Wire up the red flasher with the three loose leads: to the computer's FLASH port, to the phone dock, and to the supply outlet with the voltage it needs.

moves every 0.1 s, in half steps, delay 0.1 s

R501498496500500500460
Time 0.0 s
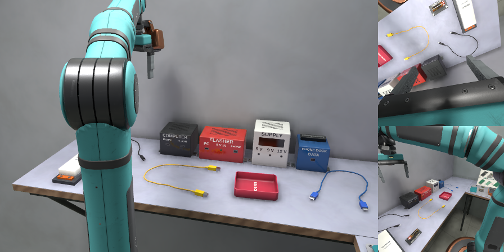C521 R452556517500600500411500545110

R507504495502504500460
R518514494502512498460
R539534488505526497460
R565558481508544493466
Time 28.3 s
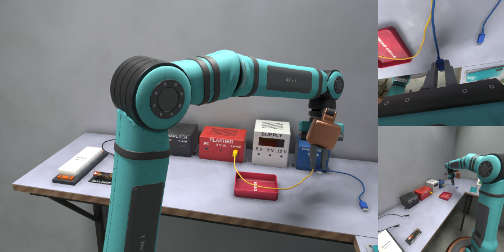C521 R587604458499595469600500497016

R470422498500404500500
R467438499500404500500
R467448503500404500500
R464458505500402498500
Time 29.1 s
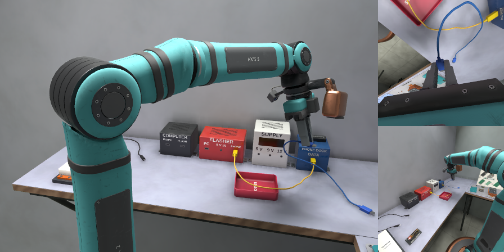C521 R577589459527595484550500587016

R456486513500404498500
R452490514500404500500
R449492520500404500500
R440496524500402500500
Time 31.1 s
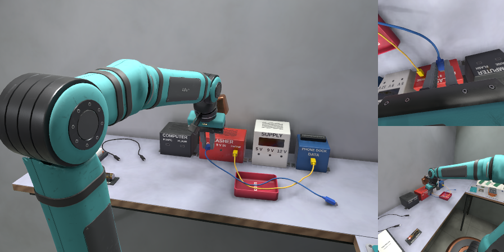C521 R511615505508594532403500525016

R488552547
R495528525
hold
hold
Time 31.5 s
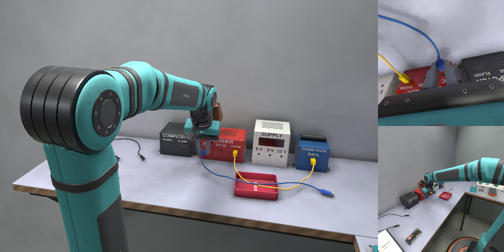C521 R509622511508594532403500523016

hold
hold
hold
hold
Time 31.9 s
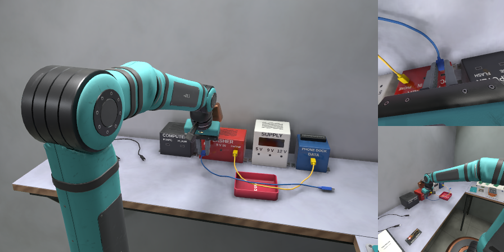C521 R509622512508594532403500523016

R500498498
R502498498
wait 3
R501500506
R503500513500498498500
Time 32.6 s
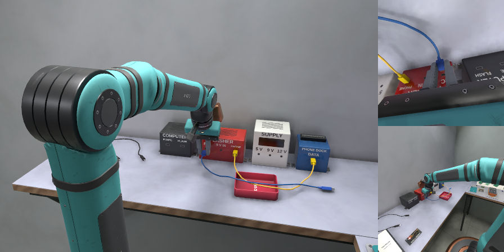C521 R510622512508594533403500523016

R504500517
R506498518
R504498517
R505498515
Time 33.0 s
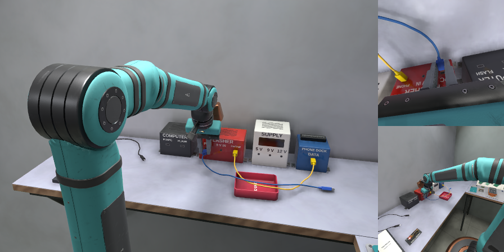C521 R511623515508594533403501522016

R503498517
R504498517
R504498519
R504498519
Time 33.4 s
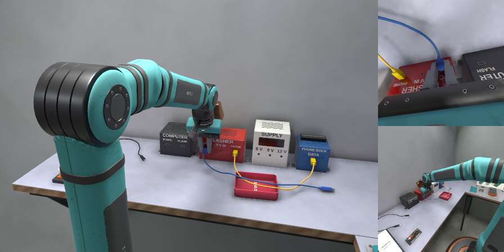C521 R511622517508594532403501522016

R504498519
R504500517
R504500517
hold
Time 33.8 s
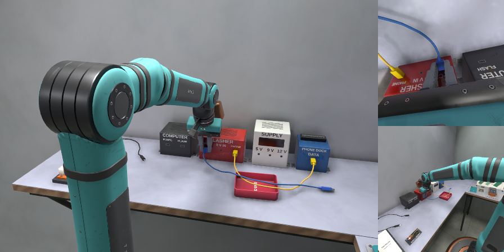C521 R511622518507595530403500523016

R503500513
R502500509
R501500506
hold
hold
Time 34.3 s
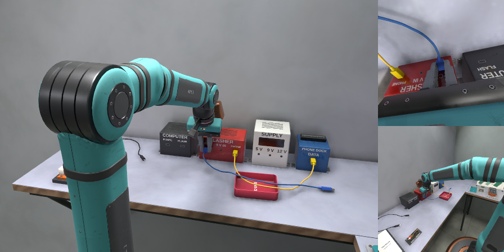C521 R511622518508595531403501523016

R499500504
R500500500
hold
R498500500504500499520
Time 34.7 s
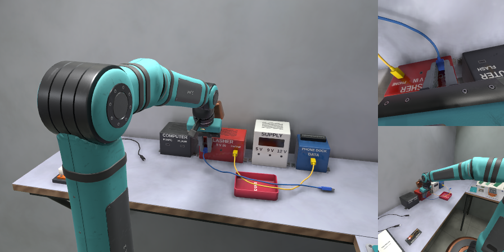C521 R511622518508594532403501523016

hold
hold
hold
R499496496
